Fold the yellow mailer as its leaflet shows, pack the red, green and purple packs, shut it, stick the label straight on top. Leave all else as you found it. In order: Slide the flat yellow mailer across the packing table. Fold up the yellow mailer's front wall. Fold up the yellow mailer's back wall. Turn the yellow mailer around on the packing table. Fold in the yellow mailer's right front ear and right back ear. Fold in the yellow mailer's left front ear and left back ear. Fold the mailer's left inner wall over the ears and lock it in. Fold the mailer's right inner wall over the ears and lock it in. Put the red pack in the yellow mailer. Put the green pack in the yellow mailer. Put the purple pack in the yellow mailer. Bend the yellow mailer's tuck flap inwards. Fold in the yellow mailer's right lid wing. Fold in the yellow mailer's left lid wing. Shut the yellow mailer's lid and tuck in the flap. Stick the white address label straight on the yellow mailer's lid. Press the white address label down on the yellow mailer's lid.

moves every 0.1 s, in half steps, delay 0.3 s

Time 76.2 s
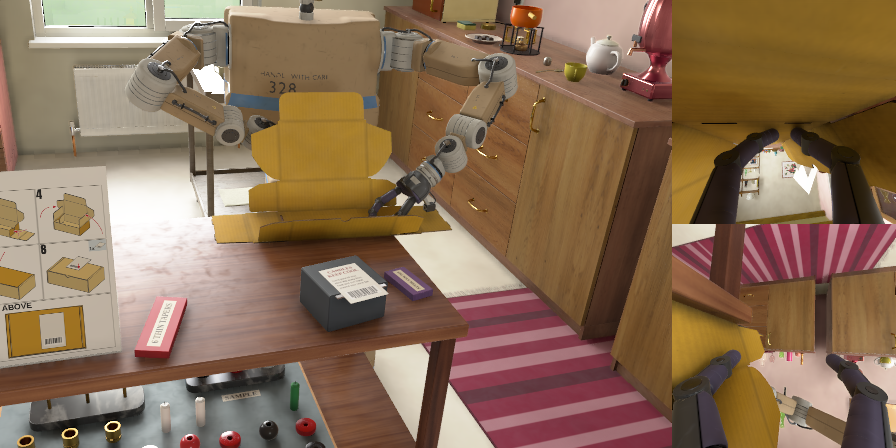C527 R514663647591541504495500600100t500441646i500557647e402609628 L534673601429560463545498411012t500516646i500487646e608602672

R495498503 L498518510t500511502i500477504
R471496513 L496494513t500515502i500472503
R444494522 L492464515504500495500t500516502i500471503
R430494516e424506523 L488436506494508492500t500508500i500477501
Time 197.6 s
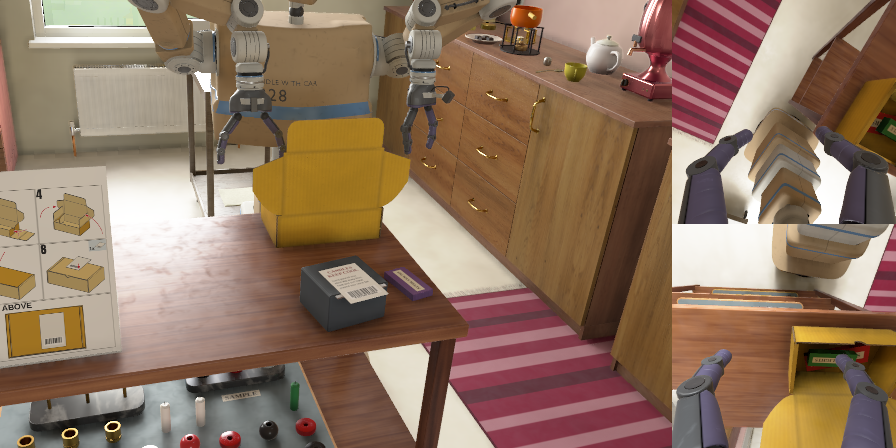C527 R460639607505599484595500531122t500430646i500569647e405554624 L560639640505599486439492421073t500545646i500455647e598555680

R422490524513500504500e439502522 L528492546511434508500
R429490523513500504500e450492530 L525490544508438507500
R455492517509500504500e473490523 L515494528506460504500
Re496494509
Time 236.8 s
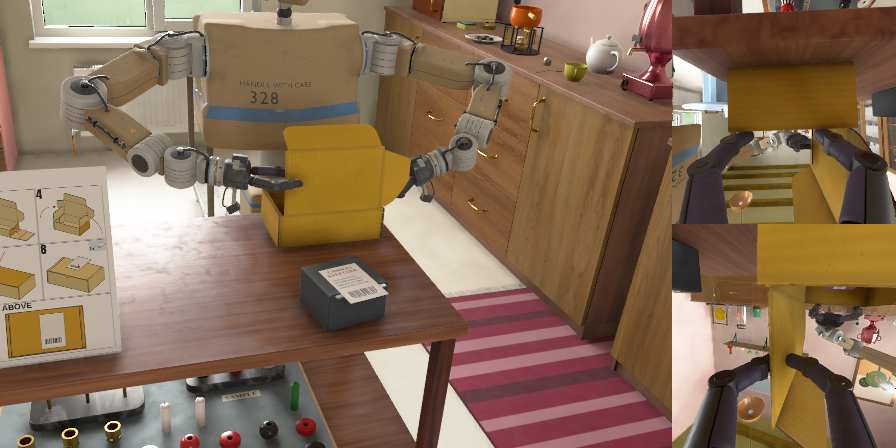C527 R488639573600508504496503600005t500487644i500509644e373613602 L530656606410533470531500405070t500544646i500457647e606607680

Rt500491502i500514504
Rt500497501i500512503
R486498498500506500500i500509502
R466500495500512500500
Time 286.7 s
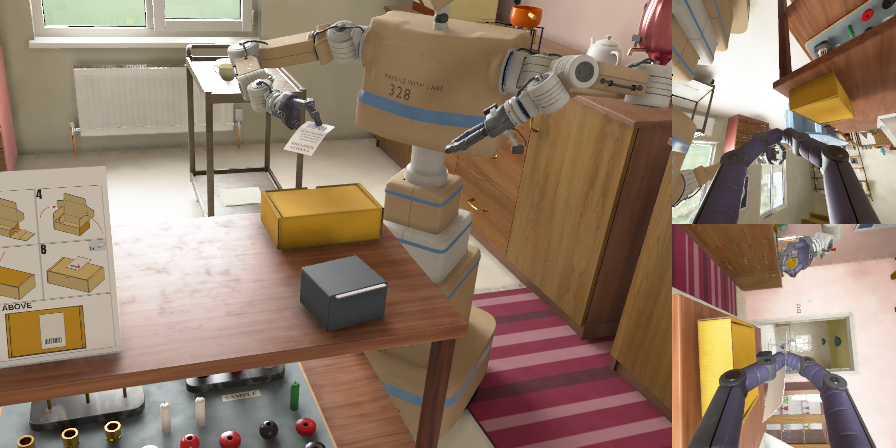C527 R497630637564505423493401488000t500496645i500507645e445618752 L573629610427564523470500405000t500506645i500492646e680588619

B503487514
B506477523
B508468533
B510460541
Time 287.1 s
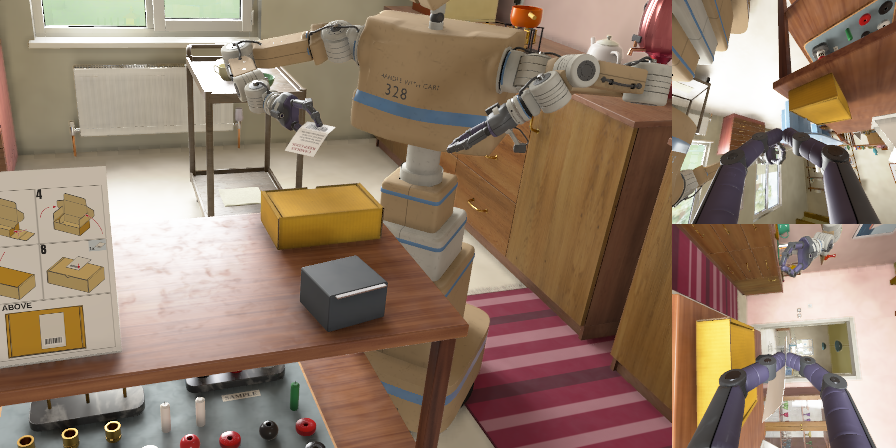C527 R498630636566505425493401488000t500496645i500507645e440618748 L574629610426564521473500404000t500506645i500492646e680588625

B513453549
L489508479 B516447555
B518441562
B519436567
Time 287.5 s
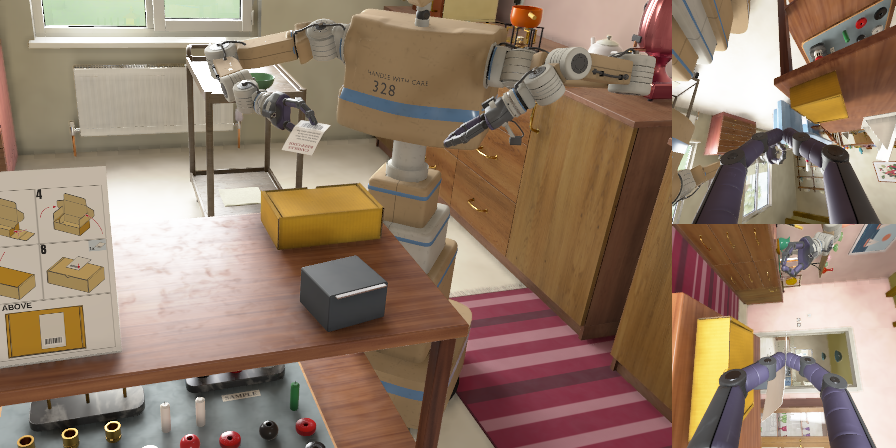C527 R493629633573504432495401488000t500496645i500507645e426619738 L572628617424564513483499402000t500506645i500492646e674588636

B520433570
B521432572
B522430574
B521430574
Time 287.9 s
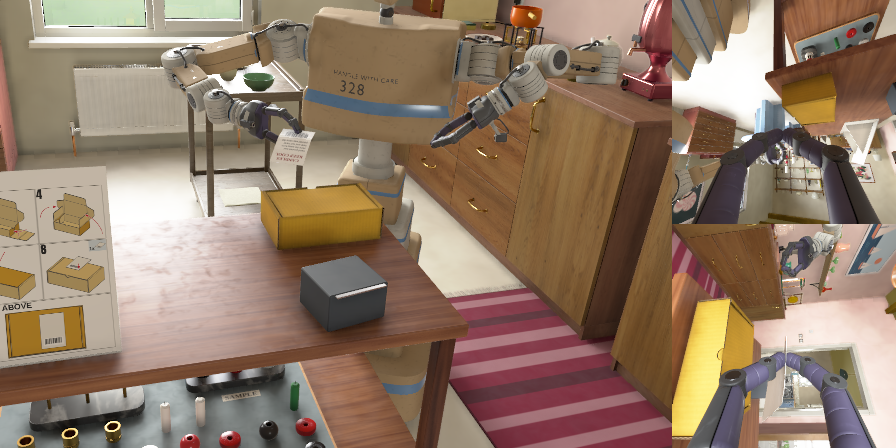C527 R484630621585505447497401487000t500496645i500507645e402620714 L565629619423564499501500400000t500506645i500492646e662587656

B521430573
B520433570
B519438565
B518441562
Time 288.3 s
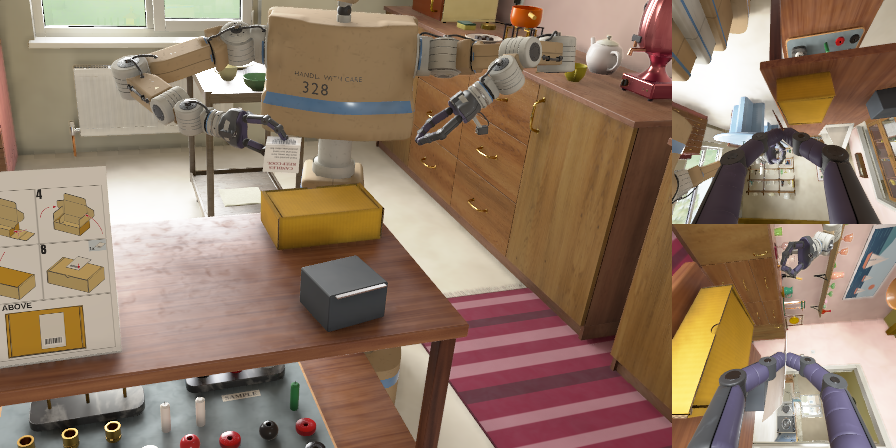C527 R478630610593505463500401486000t500496645i500507645e378620681 L558629622425564485519500402000t500506645i500492646e644587680

B515447555
B513454548
B511461541
B508469532
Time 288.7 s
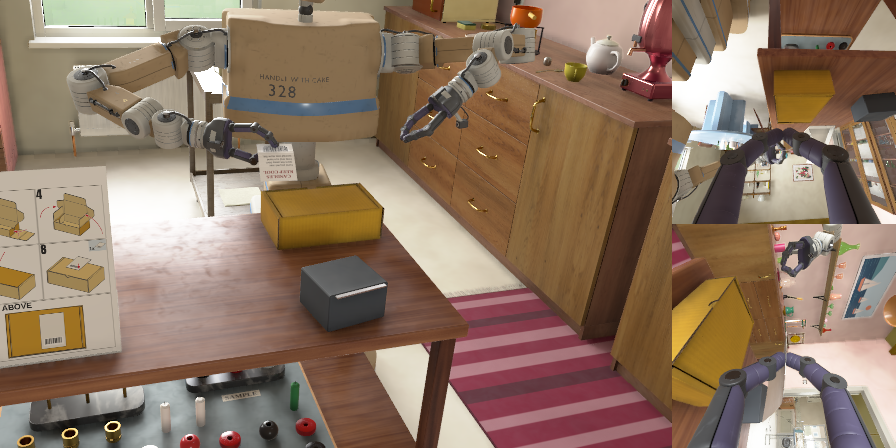C527 R473630596599505484502401486000t500496645i500507645e362620648 L549629625430564470540500408000t500506645i500492646e623587698

B506477524
B504486515
hold
hold
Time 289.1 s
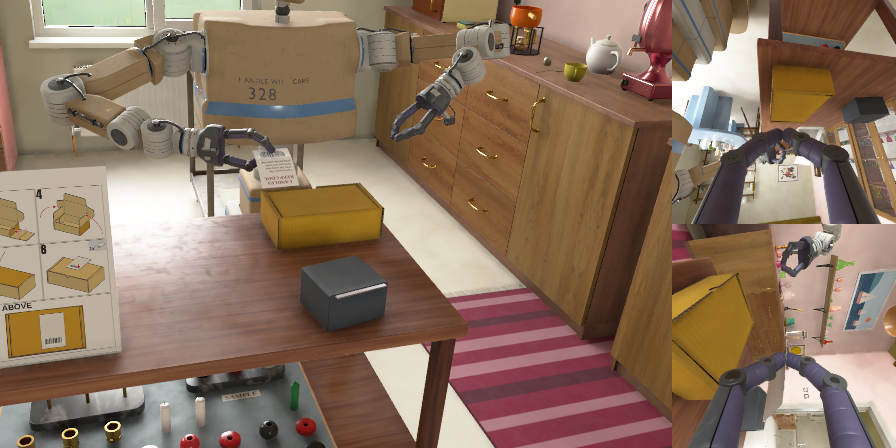C527 R473630588600505495504401487000t500496645i500507645e355619626 L544629626433564462550500413000t500506645i500492646e609588707

hold
hold
hold
R530506518504498500500 L479512459
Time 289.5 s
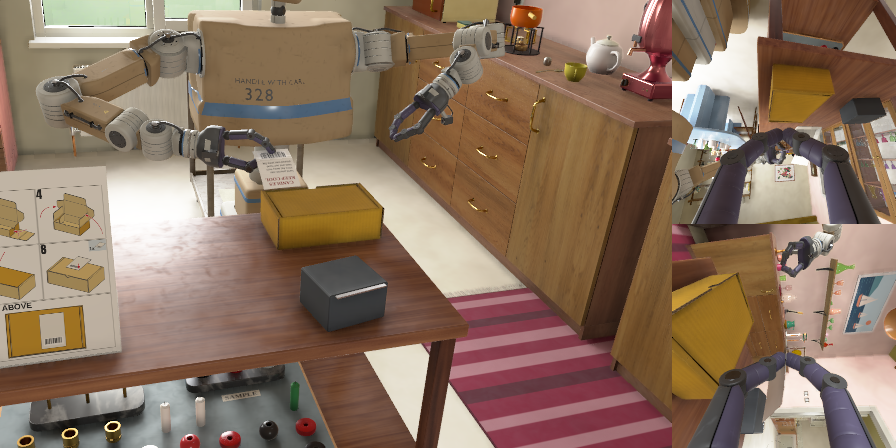C527 R473630587600505497504401487000t500496645i500507645e354619621 L544629626434564461551500414000t500506645i500492646e606588709

R559514537508498503500 L460528417500502500500
R576520542511498503500 L450538393
R574520543509498504500 L450536393500502500500
R564516541509496504500 L456530406
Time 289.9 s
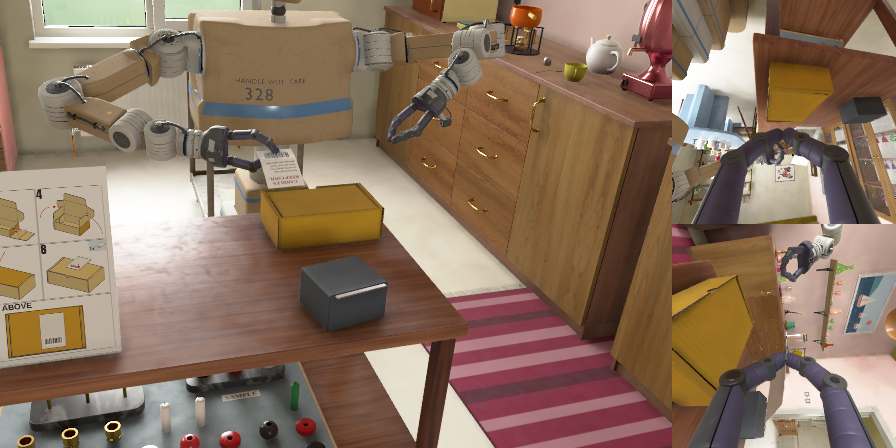C527 R477631590600505497504401485000t500496645i500507645e355620620 L541631621434564461551500414000t500506645i500492646e605587706

R554514535508498503500 L462524423
R532508522 L477514456
R512502510501500502500 L490504485
hold
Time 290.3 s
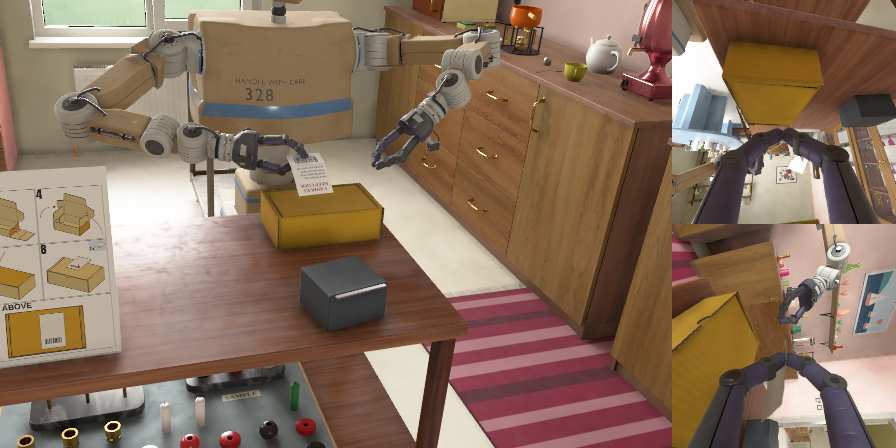C527 R491635597600508500507403478000t500496645i500507645e366626615 L532638600433564463549501413000t500506645i500492646e597588683

hold
hold
hold
R500494500 L501496502
